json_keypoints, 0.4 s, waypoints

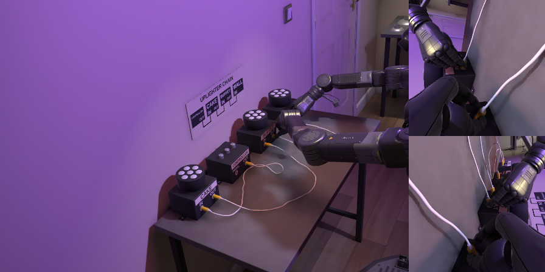R 665 -325 42, 67 1 -74, -1 100 1, 3, tips 15 34 124, 18 58 126, 7 45 63, -10 43 56, -22 42 51. L 666 -162 41, 66 1 -76, -1 100 0, 2, tips 15 -36 123, 17 -60 125, 6 -46 62, -10 -43 56, -22 -42 51. Base. Camera -81 1257 962, 56 -68 -48, -81 -56 -14
{"right": {"points": [584.4, -326.9, 131.3, 664.7, -336.8, 41.9, 664.4, -314.2, 42.1], "thumb": [15.4, 33.9, 124.1], "index": [18.2, 58.4, 126.3], "middle": [6.9, 44.7, 62.6], "ring": [-9.8, 43.1, 56.0], "little": [-21.9, 41.6, 50.9]}, "left": {"points": [587.9, -163.4, 131.7, 666.3, -150.9, 41.1, 666.6, -173.1, 41.0], "thumb": [15.3, -35.5, 123.4], "index": [16.9, -59.9, 124.7], "middle": [6.4, -45.5, 62.3], "ring": [-10.0, -43.0, 55.9], "little": [-21.9, -41.7, 50.9]}, "base": [0.0, 0.0, 0.000]}

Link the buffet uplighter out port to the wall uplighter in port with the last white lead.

{"right": {"points": [579.8, -327.4, 142.5, 659.9, -341.0, 52.9, 659.6, -310.7, 53.1], "thumb": [15.2, 27.6, 124.2], "index": [17.4, 66.5, 126.4], "middle": [6.9, 44.7, 64.6], "ring": [-9.8, 42.1, 57.0], "little": [-21.4, 41.3, 51.5]}, "left": {"points": [583.4, -164.6, 142.7, 661.8, -148.5, 52.1, 662.1, -178.1, 51.9], "thumb": [16.1, -28.0, 123.6], "index": [17.6, -66.8, 124.8], "middle": [6.4, -44.5, 64.3], "ring": [-10.0, -42.0, 56.9], "little": [-21.5, -41.5, 51.4]}, "base": [0.1, 0.0, 0.000]}
